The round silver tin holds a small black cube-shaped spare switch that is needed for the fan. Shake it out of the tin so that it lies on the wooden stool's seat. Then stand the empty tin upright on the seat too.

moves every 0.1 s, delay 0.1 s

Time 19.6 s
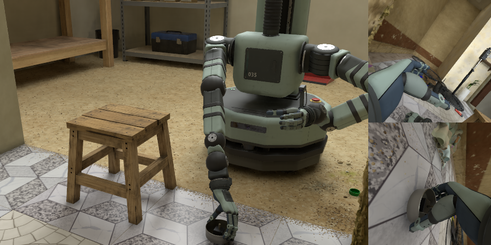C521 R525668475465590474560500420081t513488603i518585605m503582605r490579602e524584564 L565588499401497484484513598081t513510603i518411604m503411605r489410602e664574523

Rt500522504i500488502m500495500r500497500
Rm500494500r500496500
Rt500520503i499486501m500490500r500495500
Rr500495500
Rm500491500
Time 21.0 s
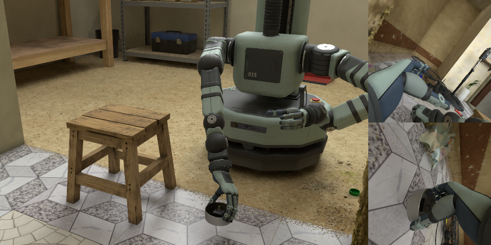C521 R523648476465590474560500420076t513492604i518580606m503581605r490579602e519555562 L565588499401497484484513598081t513510603i518411604m503411605r489410602e664574523

R488447510
R486448512e488454515
R484449515e487456518
R481451517e488459520
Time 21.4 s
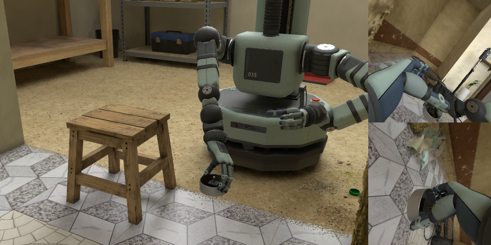C521 R518626481465590474560500420076t513492604i518580606m503581605r490579602e515535568 L565588499401497484484513598081t513510603i518411604m503411605r489410602e665574523

R479452518e489461523
R477454520e488465525
R476455521e488467527
R473458524t498520503r500494501e487470529
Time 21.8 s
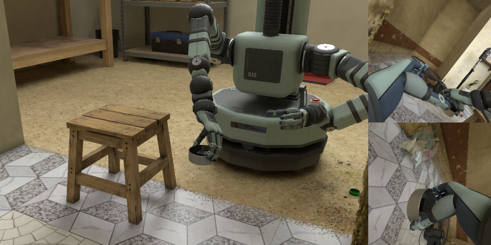C521 R509606489465590474560500420076t513492604i518580606m503581605r490579602e510519579 L565588499401497484484513598081t513510603i518411604m503411605r489410602e665574523

R471460526500501500500e487473531
R469463527e486477532
R467465529r501496500e486479532
R466469531e485482532
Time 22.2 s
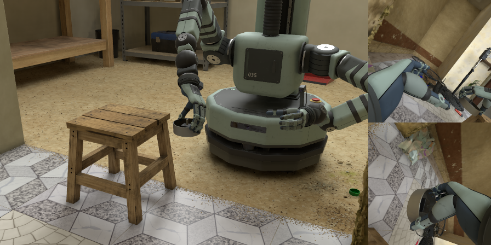C521 R497590500465590474559499419076t512492604i518580606m503581605r489579602e504508592 L565588499401497484484513598081t513510603i518411604m503411605r489410602e665574523

R465472532e485486533
R463476533e485489533
R462480534501501501500e485492532
R461484535e485495531
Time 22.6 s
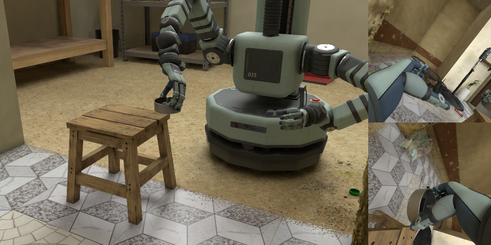C521 R482579514465590474559499419076t512492604i518580606m503581605r490579602e498503607 L565588499401497484484513598081t513510603i518411604m503411605r489410602e665574523

R460488536e485498530
R460492536
R462495535500501500500
R465499532
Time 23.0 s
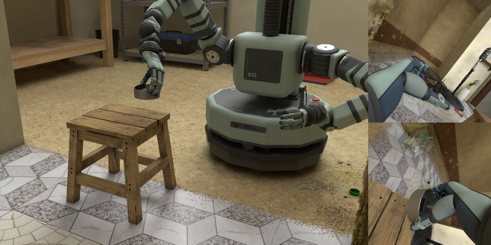C521 R465575529465590475559500419076t512492604i518580606m503581605r490579602e491502619 L565588499401497484484513598081t513510603i518411604m503411605r489410602e665574523

R469501529
R479502520t500519503i499489501r500495500 L500500500
R491500509
hold
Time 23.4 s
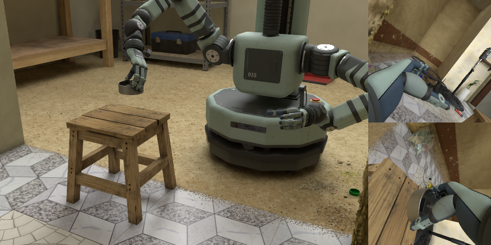C521 R454575539465590475558500419076t512492604i518580606m503581605r489579602e488504625 L565588499401497484484513598081t513510603i518411604m503411605r489410602e665575523

hold
R500499500
hold
R500499500500502499500
R499500497502507494500
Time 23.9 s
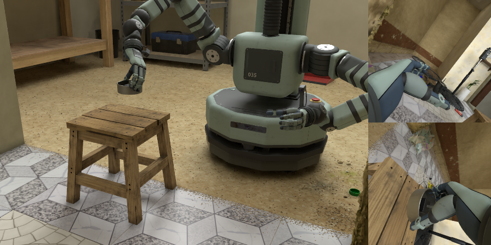C521 R454575539465590475557500418076t513492604i518580606m503581605r489579602e488504625 L565589499401497484484513598081t513510603i518411604m503411605r489410602e665575523

R497501494503511490500
R496502494504514488500
R496501494504515487500
R497500494503515487500
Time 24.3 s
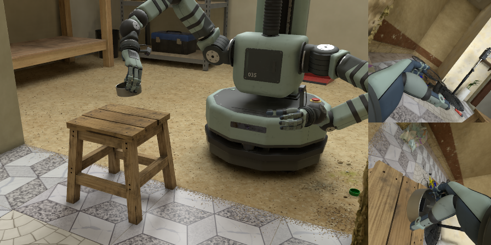C521 R453576536477596486540496409076t513492604i518580606m503581605r489579602e486506622 L565589499401497484484513598081t513510603i518411604m503411605r489410602e665575523

R497501494503514487500
R496502495503515488500
R496502495503515488500t498518503r501495501
R496501495502515488500
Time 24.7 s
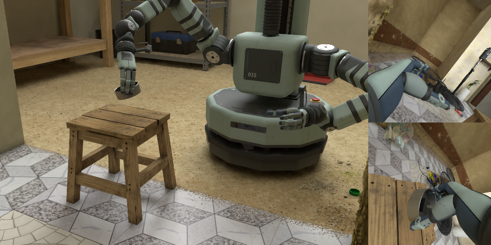C521 R452577534493600494519495402076t513492604i518580606m503581605r489579602e483509619 L565588499401497484484513598081t513510603i518411604m503411605r489410602e665575523

R496501494502515488500
R497502495502515488500
R497501495501515488500r501496500
R496501496500515487500
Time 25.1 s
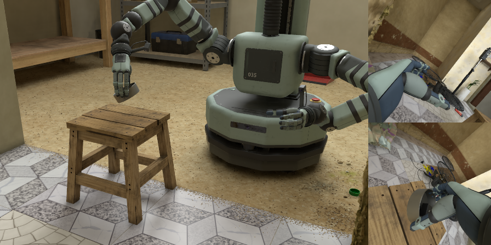C521 R451578532510599496496496400076t512492604i518580606m503581605r490579603e480512618 L565588499401497484484513598081t513510603i518411604m503411605r489410602e665575523

R496502496500515487500
R496502496500515488500
R496502496500515488500
R497501495499515487500
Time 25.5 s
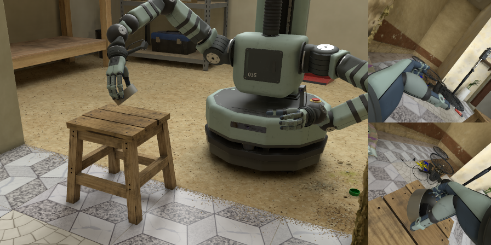C521 R450579530527596492474499403076t512492604i518580606m503581605r490579603e477515618 L565588499401497484484513598081t513510603i518411604m503411605r489410602e665575523

R497502496499515487500
R496502496498515487500
R496503496498515487500
R496503496498514487500t500518503
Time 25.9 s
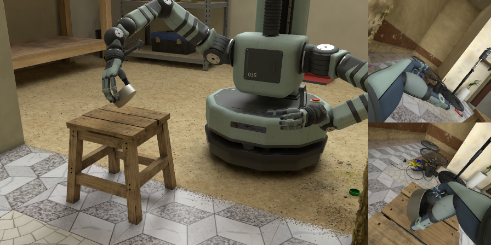C521 R449580528541590484456504410076t512492604i518580606m503581605r490579602e475518619 L565588499401497484484513598081t513510603i518411604m503411605r489410602e665575523

R497502496497514487500
R497503497496514486500
R497503496496513486500
R496503496495512486500
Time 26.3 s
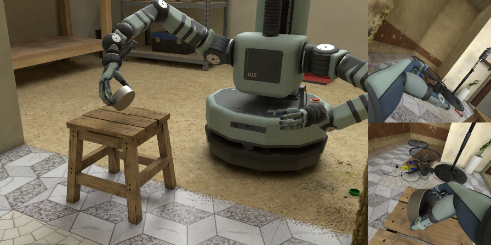C521 R448581525555578469439512422076t512492604i518580606m503581605r490579602e470524621 L565588499401497484484513598081t513510603i518411604m503411605r489410602e665575523

R496503496495513486500
R497503496494512486500
R497503496493512486500
R497504496493511485500
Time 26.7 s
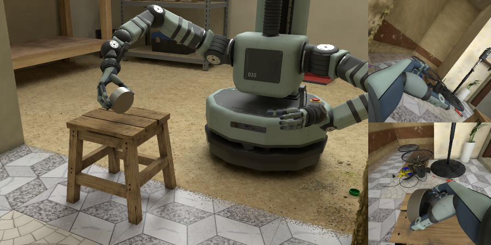C521 R446583523562562453429519432076t512492604i518580606m503581605r490579602e466530625 L565588499401497484484513598081t513510603i518411604m503411605r489410602e665575523

R497504496492510485500
R497504495491509485500
R496504496490508486500
R495502502489506488500
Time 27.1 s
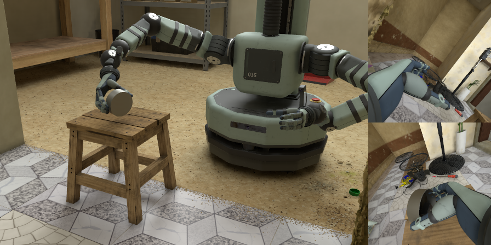C521 R445584520566541438426527439076t512492604i518580606m503581605r490579602e463538628 L565588499401497484484513598081t513510603i518411604m503411605r489410602e665575523

R495501507488505491500
R499500503489504492500
R502500498490503493500
R499500503490502493500
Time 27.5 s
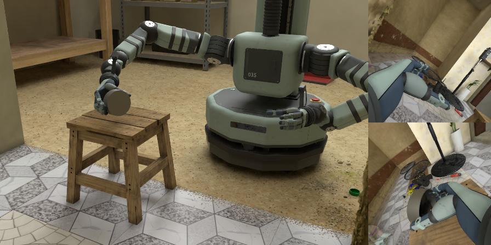C521 R444584521566522429426527439076t512492604i518580606m503581605r490579602e460546632 L565588499401497484484513598081t513510603i518411604m503411605r489410602e665574523

R496499508490502493500
R499498503491501494500
R505497495493501495500
R505498495496501497500
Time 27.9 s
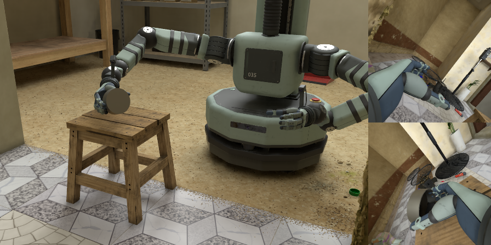C521 R444583521566507425427526437076t512492604i518580606m503581605r490579602e459551633 L565588499401497484484513598081t513510603i518411604m503411605r489410602e665575523

hold
R500499500499500500500
R500499500
Rt501517503r500496500
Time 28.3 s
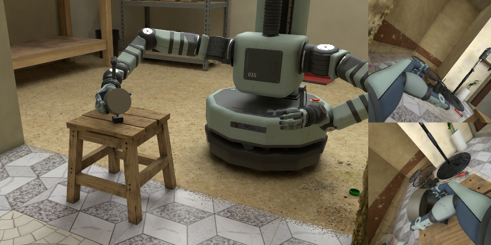C521 R444583521566505425427526437076t512492604i518580606m503581605r490579602e459552633 L565588499401497484484513598081t513510603i518411604m503411605r489410602e665575523

hold
hold
R501499500
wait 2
R501498500501500501500
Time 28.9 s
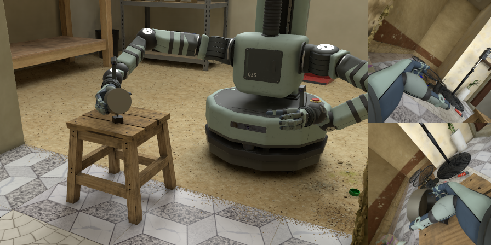C521 R445583521566505425427526437076t514492604i518580606m503581605r489579602e459551633 L565588499401497484484513598081t513510603i518411604m503411605r489410602e665575523

R501492500507499505500t498517503r500495500
R501484500512497509500
R502481501515496511500
R503484503515496511500
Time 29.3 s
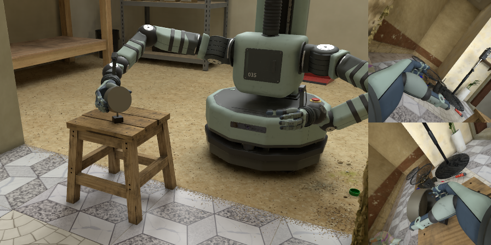C521 R445580521567519428426527438076t513492604i517580606m503581605r489578602e461543633 L565588499401497484484513598081t513510603i518411604m503411605r489410602e665575523

R504485504515496512500
R505487504514495513500
R505488504512493513500
R505491504509491514500
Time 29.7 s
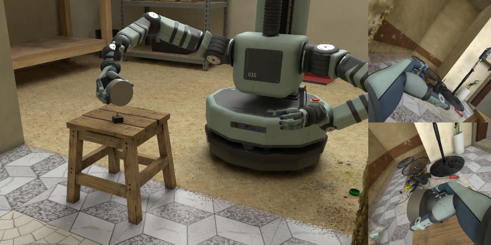C521 R447575523566545439425526439076t513492604i517580606m503581605r489578602e465532631 L565588499401497484484513598081t513510603i518411604m503411605r489410602e665575523

R506492504508490515500
R507493505507490515500
R507494505507489514500
R507496505506488514500
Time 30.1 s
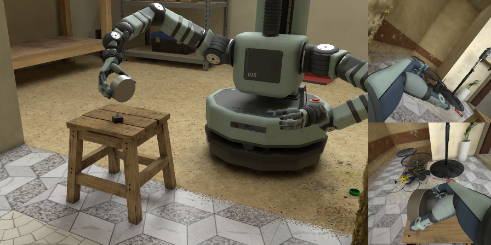C521 R449573525562564454430518431076t513492604i517580606m503581605r489578602e469524627 L565588499401497484484513598081t513510603i518411604m503411605r489410602e664575523

R507497505505488514500
R507498505505488514500
R507499505505487514500
R507499505504487514500
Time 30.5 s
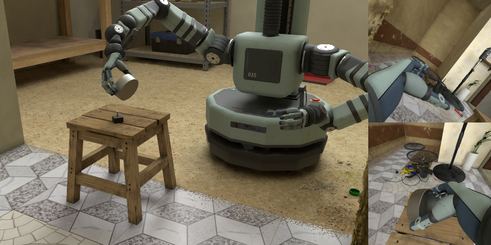C521 R451573528553579471440511421076t513492604i517580606m503581605r489578602e473518625 L565588499401497484484513598081t513510603i518411604m503411605r489410602e665575523

R507500506503486513500
R507501506503486513500
R507501505502486513500e505494498
R507502505501486513500
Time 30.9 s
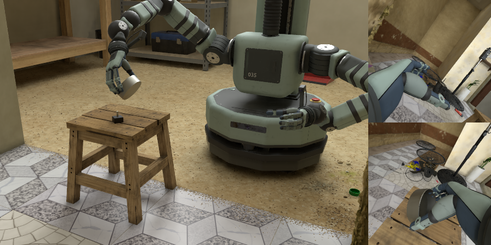C521 R453573530541590484456504411076t513492604i517580606m503581605r489578602e477515623 L565588499401497484484513598081t513510603i518411604m503411605r489410602e665574523

R507503505501486512500
R507503505501486512500
R507503505501485513500
R506505506500485512500t498518503r502495501
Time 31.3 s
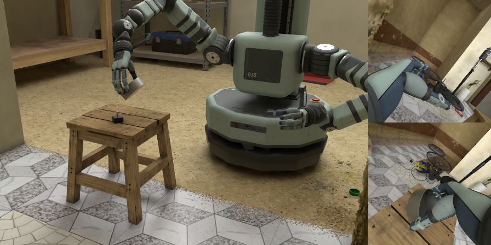C521 R456575533527596492475499403076t513491604i517580606m503581605r489578602e479512623 L565588499401497484484513598081t513510603i518411604m503411605r489410602e664574523

R506505506500485512500
R506505505499485512500
R506505505499485512500r501496500
R506507505499486512500
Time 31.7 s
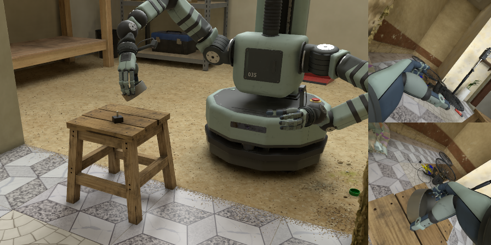C521 R458578535510599496497496400076t512492604i518580606m503581605r490579603e481510623 L565588499401497484484513598081t513510603i518411604m503411605r489410602e664574523

R506507505498486512500
R506507505498485512500
R505508505498485512500
R505508504497485512500
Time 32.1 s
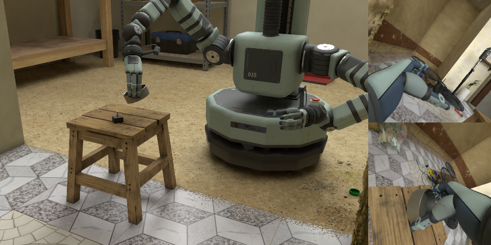C521 R459581537493600494519495402076t512492604i518580606m503581605r490579603e483508624 L565588499401497484484513598081t513510603i518411604m503411605r489410602e664574523

R504509504497486512500
R504510504497486512500
R504511504496486512500
R504511503496486512500
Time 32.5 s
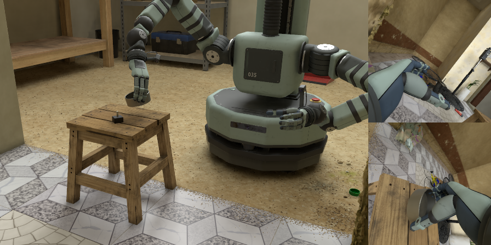C521 R460585538479597488537496407076t512492604i518580606m503581605r490579603e484507624 L565588499401497484484513598081t513510603i518411604m503411605r489410602e664574523

R503512503496486513500
R502513502496487512500
R501513502497492507500
R501513501
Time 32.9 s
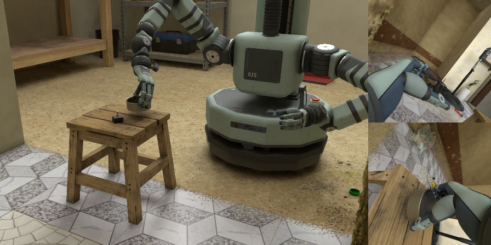C521 R461591538465590476557500418076t512492604i518580606m503581605r490579603e483508623 L565588499401497484484513598081t513510603i518411604m503411605r489410602e664574523

R500512500t500518503r500496500
R500510500500500500500
R500507500
R500505501
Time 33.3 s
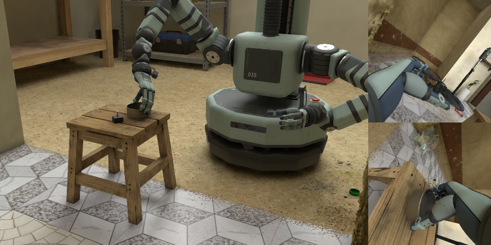C521 R461595538465590475558500418076t513492604i518580606m503581605r490579602e482509621 L565589499401497484484513598081t513510603i518411604m503411605r489410602e664574523

hold
R500502501
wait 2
R500500501t500509502i500494500m500496500r500498500
Rt501500500i501500500m500499500r501500500
R500499501t500499500i500501500m500501500r500501500
Rr500501500
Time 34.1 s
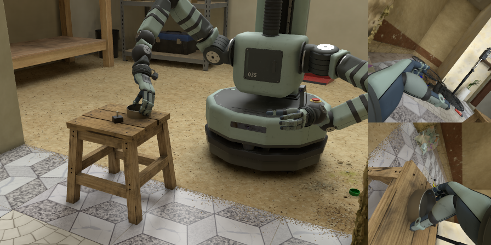C521 R461596539465590475558500418079t513490603i518581606m503581605r490579602e482510621 L565589499401497484484513598081t513510603i518411604m503411605r489410602e664574523

R500497500t500500499i499501500m500501500r500501500
R500494500t500500499m500501500r500502500
R501483501t500495497i500505499m500506500r500505500
R502472503t498491495i500512495m500512497r500512498
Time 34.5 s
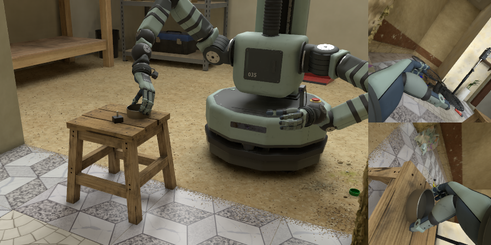C521 R461593539465590475558500418081t513489602i517583605m503584606r489582602e483508622 L565589499401497484484513598081t513510603i518411604m503411605r489410602e664574523

R506463508t499487493i500515493m500516494r500518494e513485520
R509460513t498487492i500515491m500515492e516484525
R511467514t501490493i500511493m501511493r500513493e515486523
R510477513t501495496e517487514
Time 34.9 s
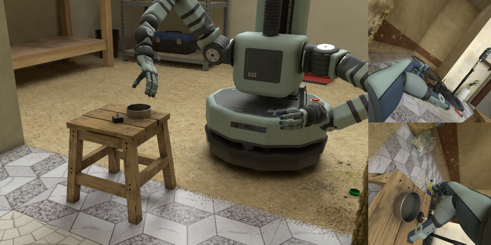C521 R464578543464590474558500418081t511474594i517600597m503601598r489600596e489502632 L565588499401497484484513598081t513510603i518411604m503411605r489410602e664574523

R510483513e536478491
R511482514t501501501r500502498e552474474
R516479521t500502502e563477466
R519478526t500502502e562484468
